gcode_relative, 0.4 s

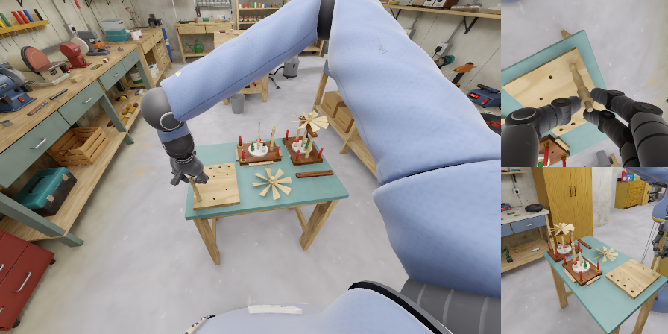R 621 121 175, 33 8 -94, 47 85 24, 6, tips 0 -16 175, 15 18 178, -15 9 176. Base. Camera 136 -18 698, 69 -13 -71, -19 -98 0

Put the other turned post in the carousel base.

G91 G1 X0.5 Y0.2 Z6.7 A0.0 B0.0 C0.0 S0.0
M100 (index) 0.0 -1.9 -1.3
